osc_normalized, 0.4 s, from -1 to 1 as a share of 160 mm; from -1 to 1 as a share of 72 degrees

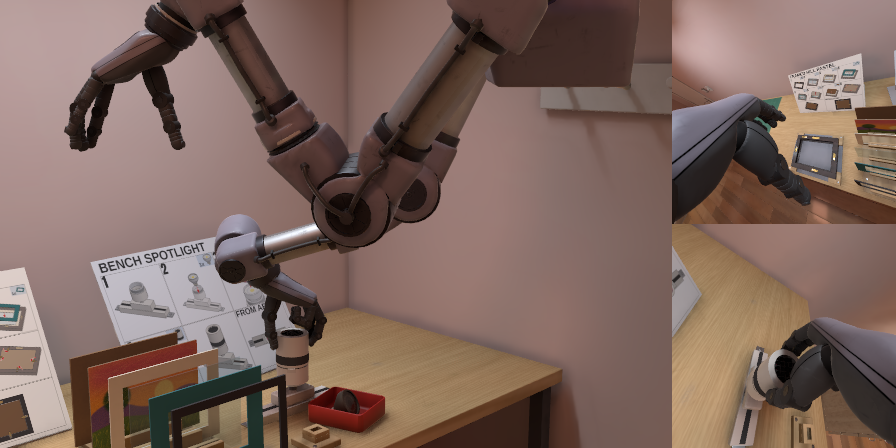R 392 -347 134, 1 0 -100, -83 -56 0, 51, tips 16 14 124, 23 79 125, 5 80 125, -12 43 56, -28 40 50. L 511 93 534, 0 0 -100, -100 0 0, 96, tips 15 12 123, 26 -105 124, 5 -106 125, -16 -106 122, -40 -102 103. Base. Camera 118 1152 632, 12 -97 -19, -99 -13 -1

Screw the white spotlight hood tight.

[0.000, -0.004, -0.002, -0.004, -0.001, -0.258, 0.21, -0.006, -0.202, 0.049, 0.006, 0.113, 0.019, 0.000, 0.112, 0.027, 0.000, 0.000, 0.000, 0.000, 0.000, 0.000, 0.000, 0.000, 0.000, 0.000, 0.000, 0.000, -1.00, 0.000, 0.000, 0.000, 0.000, 0.000, 0.000, 0.000, 0.000, 0.000, 0.000, 0.000, 0.000, 0.000, 0.000, 0.000, 0.000, 0.000, 0.000]
